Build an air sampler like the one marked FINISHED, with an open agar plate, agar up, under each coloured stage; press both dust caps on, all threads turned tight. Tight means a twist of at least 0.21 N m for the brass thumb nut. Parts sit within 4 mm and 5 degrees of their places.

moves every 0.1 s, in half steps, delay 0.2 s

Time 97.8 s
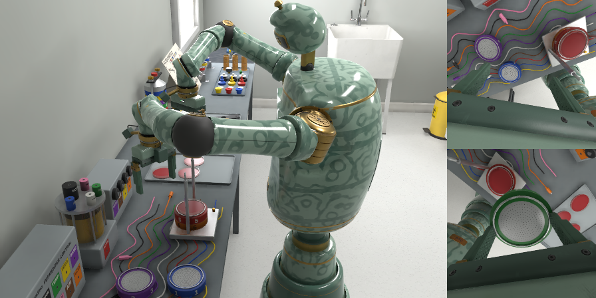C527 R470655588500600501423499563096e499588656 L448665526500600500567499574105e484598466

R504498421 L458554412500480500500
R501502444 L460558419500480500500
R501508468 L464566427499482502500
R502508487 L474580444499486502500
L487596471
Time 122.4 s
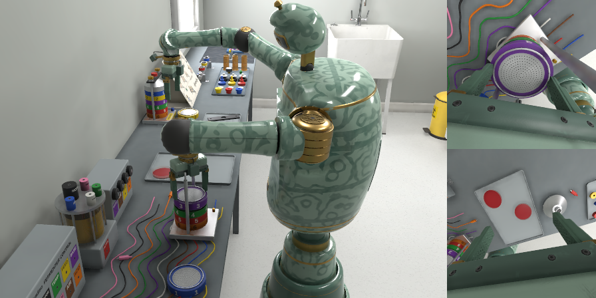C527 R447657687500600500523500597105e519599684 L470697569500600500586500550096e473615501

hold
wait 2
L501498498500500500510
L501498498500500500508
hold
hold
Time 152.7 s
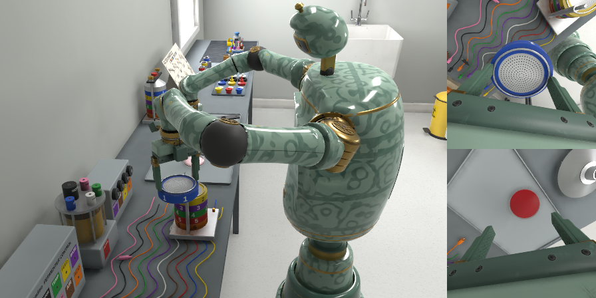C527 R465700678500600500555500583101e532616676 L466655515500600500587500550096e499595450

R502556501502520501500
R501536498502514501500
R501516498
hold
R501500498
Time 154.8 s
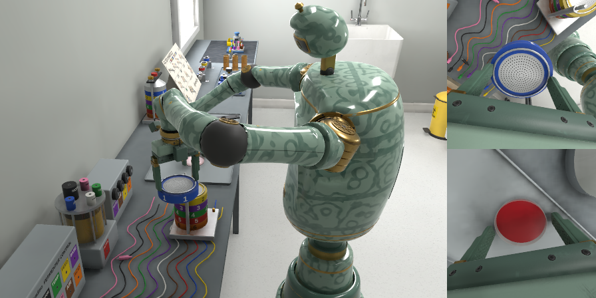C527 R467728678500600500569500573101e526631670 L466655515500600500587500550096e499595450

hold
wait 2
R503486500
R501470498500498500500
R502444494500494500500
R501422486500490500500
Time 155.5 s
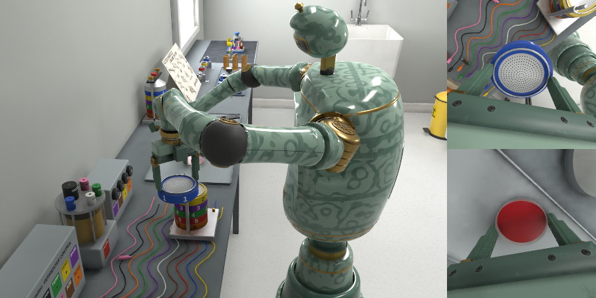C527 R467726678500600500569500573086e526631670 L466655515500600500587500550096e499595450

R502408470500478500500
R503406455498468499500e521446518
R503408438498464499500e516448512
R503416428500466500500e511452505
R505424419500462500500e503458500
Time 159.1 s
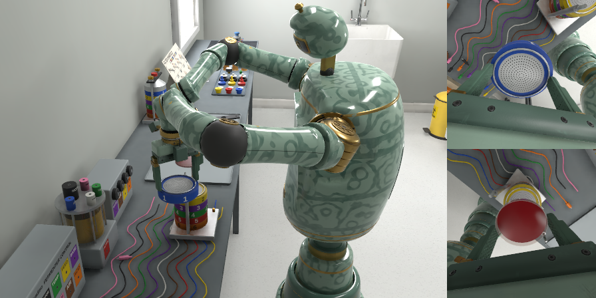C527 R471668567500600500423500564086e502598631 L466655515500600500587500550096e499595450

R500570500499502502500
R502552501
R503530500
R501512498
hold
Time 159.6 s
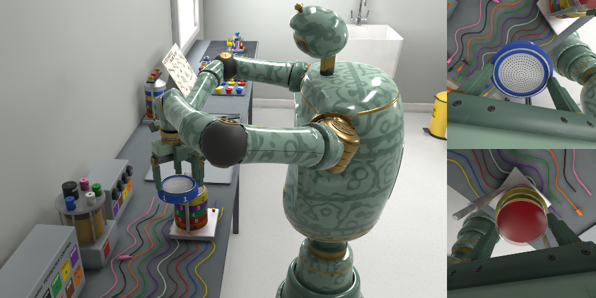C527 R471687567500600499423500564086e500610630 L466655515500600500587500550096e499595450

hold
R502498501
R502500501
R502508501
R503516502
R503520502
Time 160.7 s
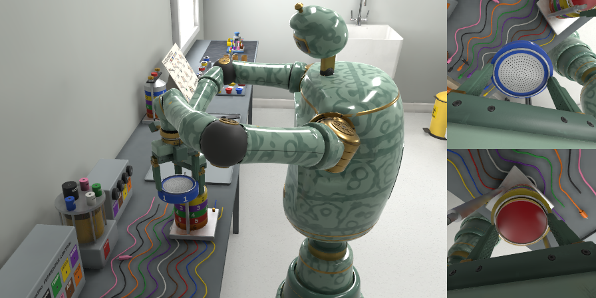C527 R471693567500600499423500564086e499614630 L466655515500600500587500550096e499595450

hold
hold
hold
R501492498
R501480498
R501460498
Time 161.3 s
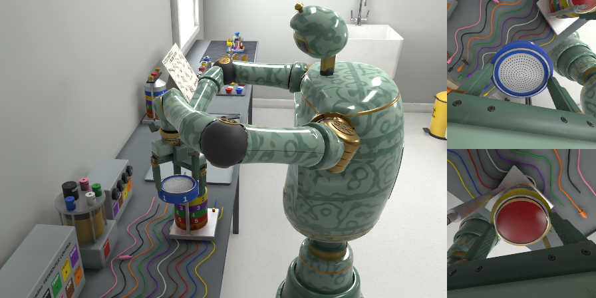C527 R471693567500600500423500564097e499614629 L466655515500600500587500550096e499595450

R503434500
R503412500
R503398500
R503404510498500499461 L502498504
R504420525498504499500 L502498514
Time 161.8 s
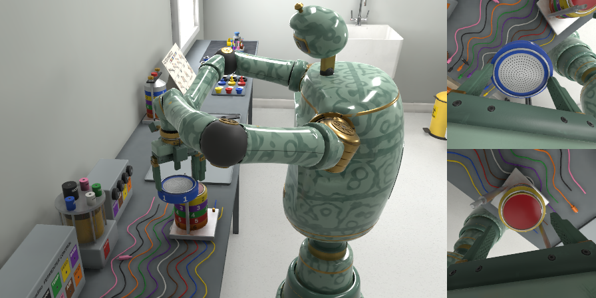C527 R471677567499600500424499564097e501605630 L466655515500600500587500550096e499595450

R507448552501510498500e524458538 L504498535
R508474580501516498500 L505496558
R509492599500520500500 L505496578499500502500
R512498605500522500500 L505498591
R511504607501522498500 L506498596
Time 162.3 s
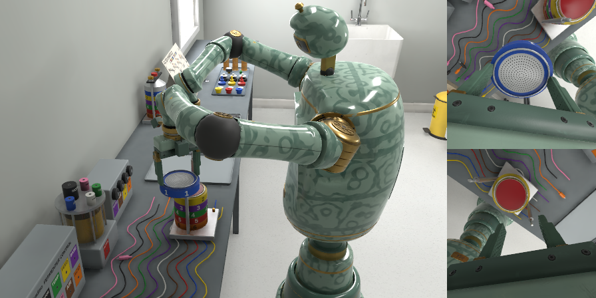C527 R472662580500600500429500571058e507593640 L467655524501600500587500550096e497594456

R511510607501522498500 L508498598502498501500
R512524603501522498500 L507498599
R511538597500524500500 L507496599
R509556589502524501500 L507496595
R508568580503522500500 L506498586500500503500
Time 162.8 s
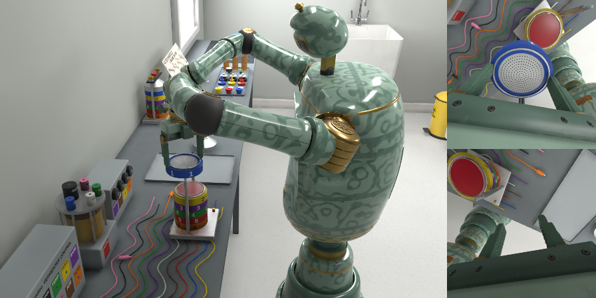C527 R475666608500600499446500584058e519596661 L469655550501600500586500551096e490591478

R508578573501522498500 L504498565
R506580569500522500500 L502498541
R507578565502522501500 L502498521
R506572559502520501500
R506558546500514500500
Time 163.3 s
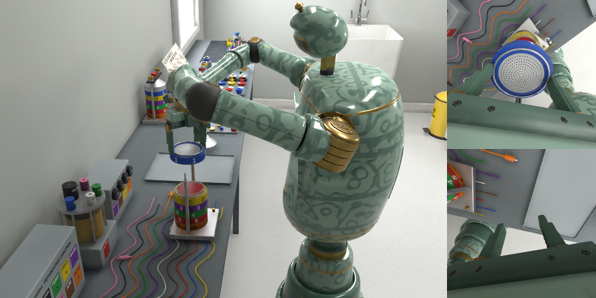C527 R477685628500600500464500593058e528607673 L470654568500600500586500551096e489591497

R505538531500510500500
R501518516
R501506506502502501500
hold
hold
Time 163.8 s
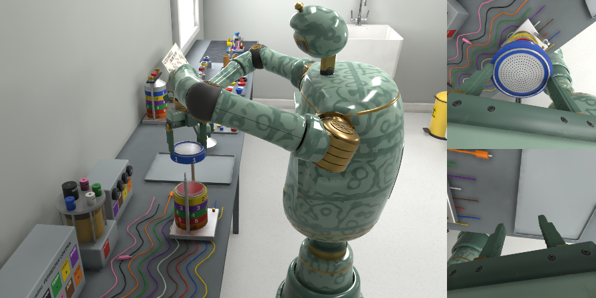C527 R478697637500600500474500597058e532614676 L470654568500600500586500551096e489592498

hold
L502510501
L503526502500502500500
L504550501
L504568501
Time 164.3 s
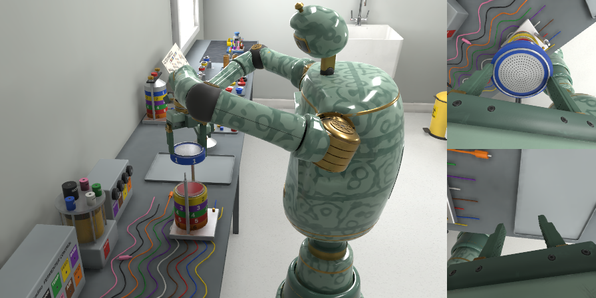C527 R478697637500600500474500597058e532614676 L470656568500600500586500551096e489592498

L503586500
L503590500
L503570500
L503540500
L501518498
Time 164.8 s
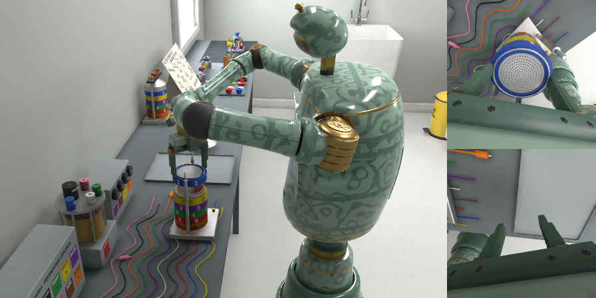C527 R478697637500600500474500597058e532614676 L470677569500600500587500550096e486604500

hold
hold
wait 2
L500504500
L500512500
L501518498
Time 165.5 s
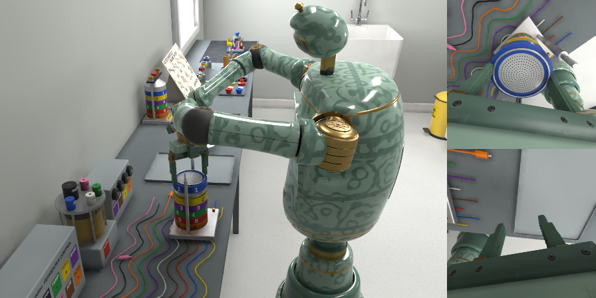C527 R478697637500600500474500597058e532614676 L470681569500600500586500550096e485608500

L503518500
L503514500
L502510501
L500506500
hold
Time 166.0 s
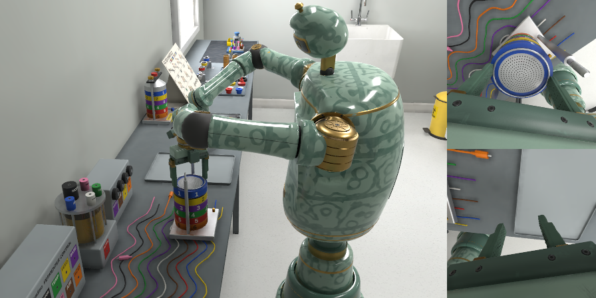C527 R478697637500600500474500597058e532614676 L470685569500600500586500550096e485611500

hold
L501498498
L501498498500500500510
L501498498500500500508
hold
hold
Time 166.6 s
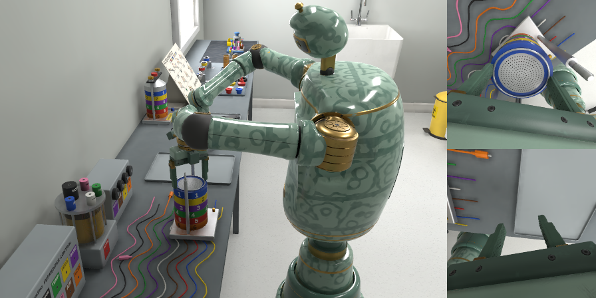C527 R478697637500600500474500597058e532614676 L470686569500600500586500550101e485611500

L500496500
L500488500
L502474501
L502450501
L500428500
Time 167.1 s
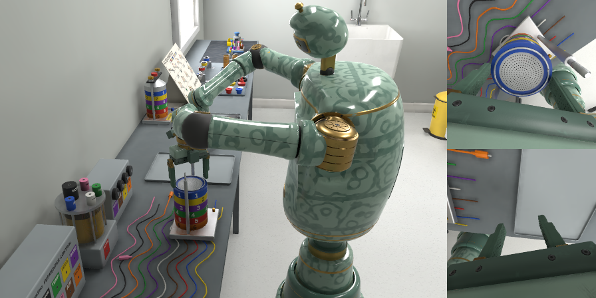C527 R478697637500600500474500597058e532614676 L470684569500600500586500550104e485611500

L498414496
L495410494500500500460
L479428482498498499460
L464454468498498499460
L450476456500498500481
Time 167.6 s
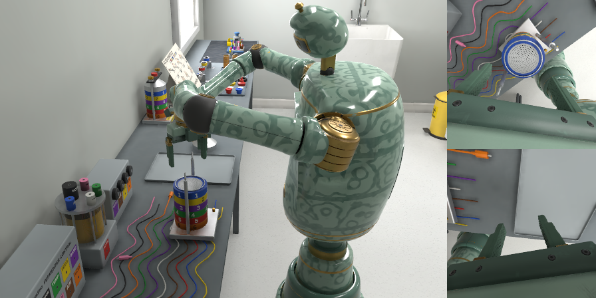C527 R478697637500600500474500597058e532614676 L469664568500600501587500550084e486599498

L448492452500496500500
L460500460
L476500475
L488498489
hold
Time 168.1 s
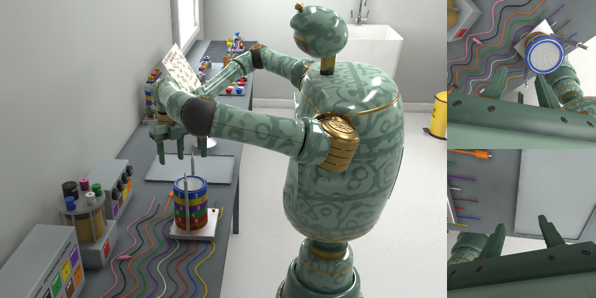C527 R478697637500600500474500597058e532614676 L457660557500600500585499552050e487598491

L501500498
hold
hold
B500498500
B500494500
B500489500
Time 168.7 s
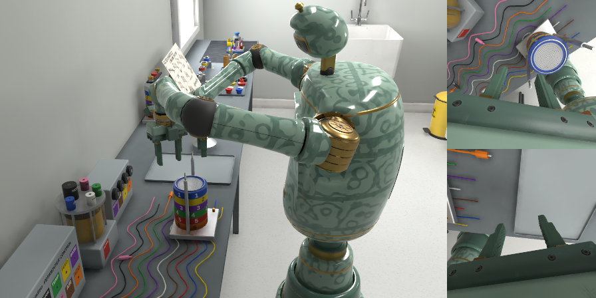C527 R478697637500600500474500597058e532614676 L456660556500600500585500552050e486598490

B500484500
B500480500
B500475500
B500471501
B500467501
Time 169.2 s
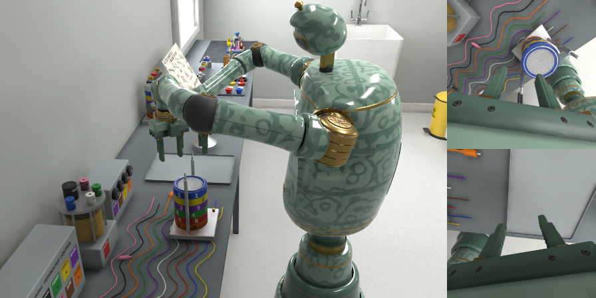C527 R479697645500600500474500597058e533614683 L457660564500600500585500552050e487598497

B500464500
B499461500
B499457500
B500454500
B500451501
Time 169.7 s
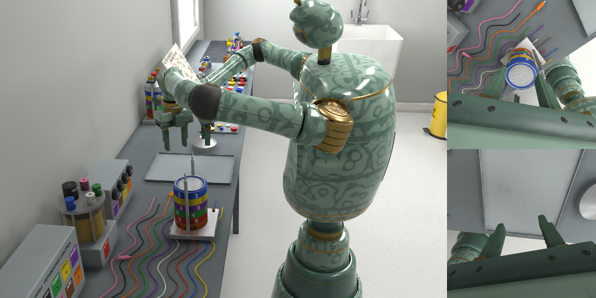C527 R481697664500600500474500597058e535614701 L459660582500600500585500553050e489598515

B500448501
B500446500
B500444500
B499443501
B499442501
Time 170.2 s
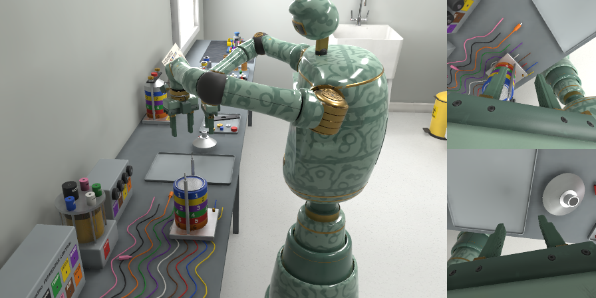C527 R484697691500600500474500597058e537614727 L462660610500600500585500553050e492598541

B500441500
B500441500
B500441501
B500441501
B500442500
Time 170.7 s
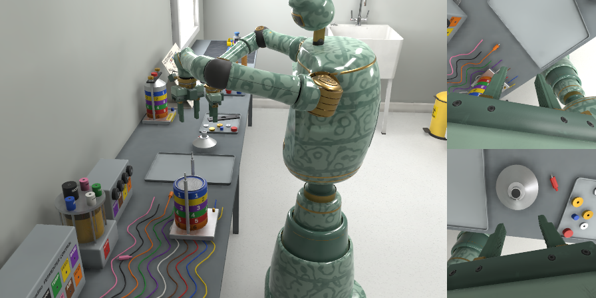C527 R487697722500600500474500596058e541614758 L466660641500600500585500553050e496598572

B499442500
B499444501
B500446501
B500448500
B500450500
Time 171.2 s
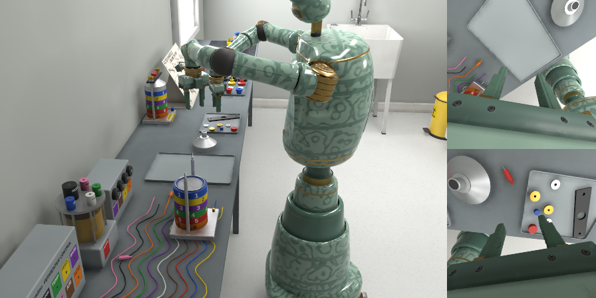C527 R490697752500600500473500596058e544614789 L469660671500600500585500553050e500598603

B500454500
B500457500
B500459501
B500463501
B499467500
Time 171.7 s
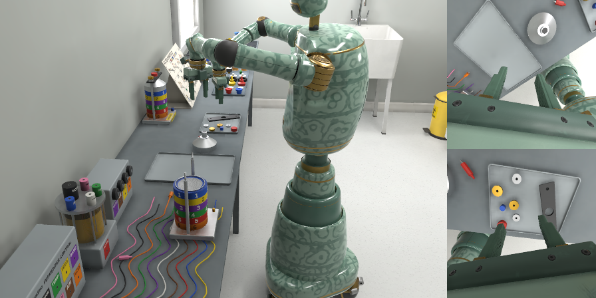C527 R493697777500600500473500596058e547614815 L472660696500600500585500553050e502598628

B499471500
B500475500
B500479500
B500484500
B500488500
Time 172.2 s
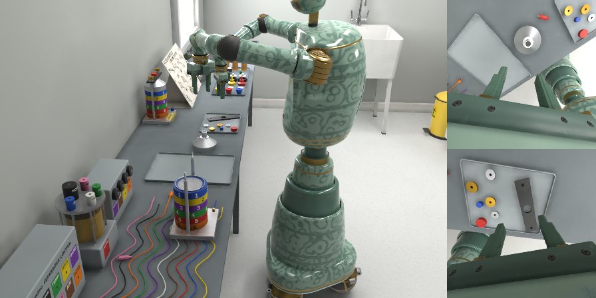C527 R494697793500600500473500596058e548614832 L474660712500600500585500553050e504598645

B500493500
hold
hold
R501500498 L501500498
R503508500 L502510501
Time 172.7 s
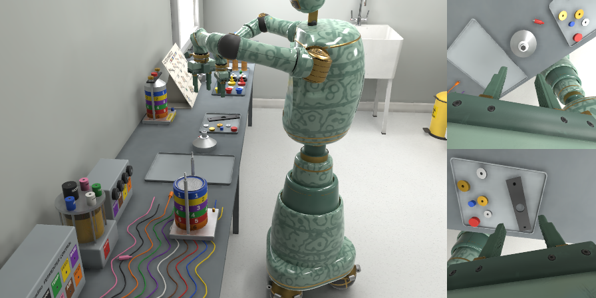C527 R495697798500600500473500596058e549614837 L474660716500600500585500553050e505598651

R503520500 L502522501
R503540500 L502544501
R506556499500502500500 L502564504
R507566498 L504582505500502500500
R507564498 L502592507
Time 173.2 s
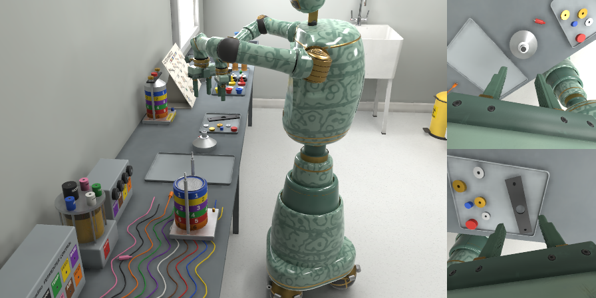C527 R495703797500600500473500596058e548616837 L474667717500600500585500553050e504601651

R506548499 L502598507
R504528501500502500500 L504596505
R503512500 L502586504502502501500
L502572504
L503552502
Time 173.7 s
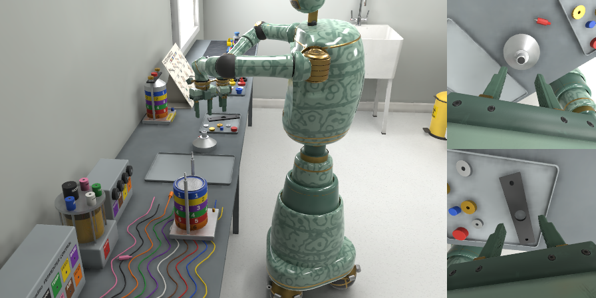C527 R497716797501600500475500597058e546623835 L474692718500600500585500553050e502616654

L502532501
L502514501
hold
hold
hold
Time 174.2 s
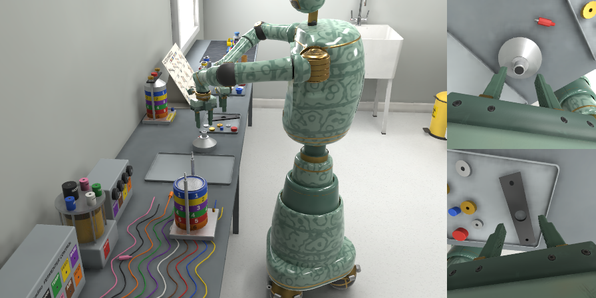C527 R497716797500600500475500597058e546624835 L475703719500600500585500552050e503625656

R501508498 L500508497
R504520498 L499520494
R506534499502498501500 L499528494
R506542499 L498530496
R506540499 L500528497
R504530498499500502500 L503526500e502510507
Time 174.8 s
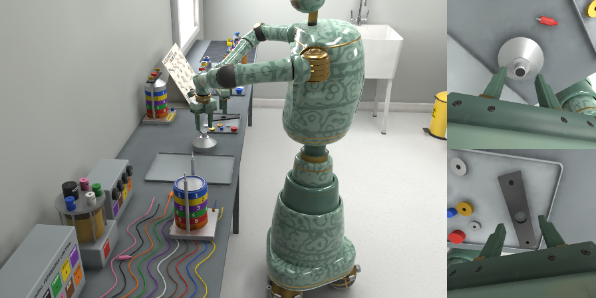C527 R497720797500600500474500597058e545626834 L474706718500600500585500552050e503627656

R501522498 L502524501
R500518500 L500518500
R500510500 L501510498
L501504498
hold
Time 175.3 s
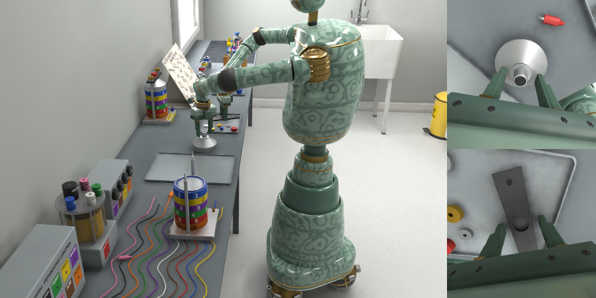C527 R498729797500600500474500597058e544630832 L474713718500600500585500552050e504631657

R500498500500500500460 L502498501500500500460
R500498500500500500460 L500498500500500500460
R501498498500500500460 L500498500500500500464
hold
hold
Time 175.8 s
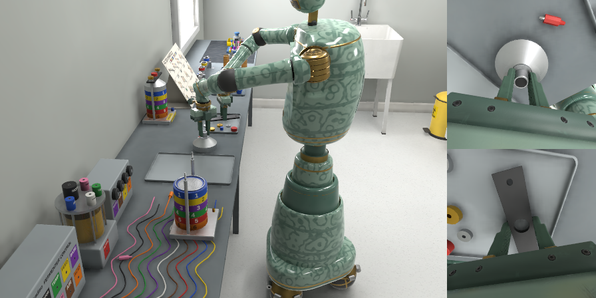C527 R498729797500600500474500597039e544631832 L474714718500600500585500552023e504631658

hold
hold
hold
L500500500500500500527
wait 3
R502494501 L503490500
